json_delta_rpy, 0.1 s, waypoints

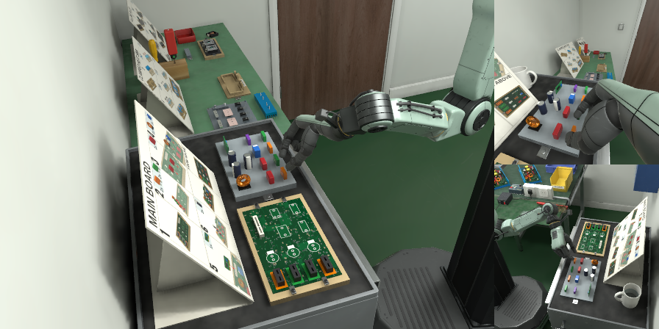R 563 82 59, 58 11 -81, 21 -98 2, 18, tips 19 30 148, 20 82 150, 8 52 90, -14 48 80. Camera 639 934 710, 2 -79 -61, -100 3 -8

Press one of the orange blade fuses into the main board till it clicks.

{"arm": {"position": {"x": -0.1, "y": 0.6, "z": -3.2}, "rotation": {"roll": -0.1, "pitch": 0.5, "yaw": 1.2}, "thumb": {"thumb_x": 0.1, "thumb_y": -0.2, "thumb_z": 0.0}, "index": {"index_x": -0.2, "index_y": 0.4, "index_z": 0.0}, "middle": {"middle_x": 0.0, "middle_y": 0.0, "middle_z": 0.1}, "ring": {"ring_x": 0.0, "ring_y": 0.0, "ring_z": 0.1}}}
